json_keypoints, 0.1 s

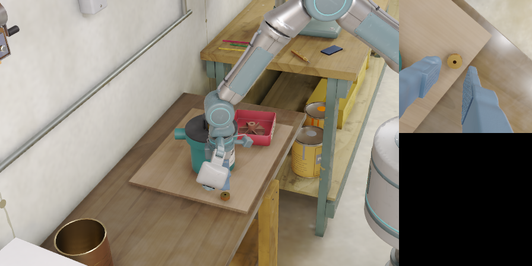R 504 299 83, -1 -1 -100, -44 90 0, 34. Base. Camera -58 1294 1017, 45 -70 -55, -86 -50 -6
{"arm": {"points": [505.6, 300.4, 203.1, 516.3, 275.1, 83.2, 492.4, 323.9, 83.1]}, "base": [0.0, 0.0, 0.000]}

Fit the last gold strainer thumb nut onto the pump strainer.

{"arm": {"points": [505.2, 299.9, 188.4, 518.0, 275.9, 68.4, 490.5, 322.8, 68.4]}}
